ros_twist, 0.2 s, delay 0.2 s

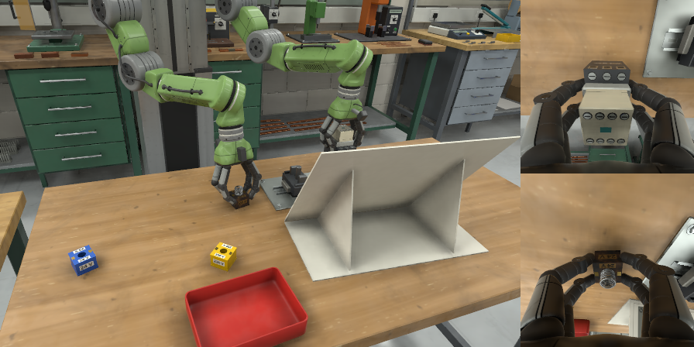R 501 -5 25, 22 2 -98, -10 99 0, 34, tips 18 -24 146, 18 26 146, -18 26 146, -18 -24 146. L 454 346 82, 0 0 -100, -14 -99 0, 49, tips 18 31 146, 18 -34 146, -18 -34 146, -18 31 146. Base. Camera 1198 -315 536, -76 41 -50, 45 89 4

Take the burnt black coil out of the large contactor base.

right_twist: {linear: {x: 0.005, y: 0.000, z: 0.034}, angular: {x: 0.00, y: 0.00, z: 0.00}}
right_gripper: {position: 0.043}
right_thumb: {thumb_x: 0.000, thumb_y: -0.019, thumb_z: 0.000}
right_index: {index_x: 0.000, index_y: 0.017, index_z: 0.001}
right_middle: {middle_x: 0.000, middle_y: 0.017, middle_z: 0.001}
right_ring: {ring_x: 0.000, ring_y: -0.026, ring_z: 0.001}
left_twist: {linear: {x: 0.000, y: 0.000, z: 0.000}, angular: {x: 0.00, y: 0.00, z: 0.00}}
left_gripper: {position: 0.034}
left_thumb: {thumb_x: 0.000, thumb_y: 0.000, thumb_z: 0.000}
left_index: {index_x: 0.000, index_y: 0.000, index_z: 0.000}
left_middle: {middle_x: 0.000, middle_y: 0.000, middle_z: 0.000}
left_ring: {ring_x: 0.000, ring_y: 0.000, ring_z: 0.000}
cmd_vel: {linear: {x: 0.000, y: 0.000}, angular: {z: 0.00}}
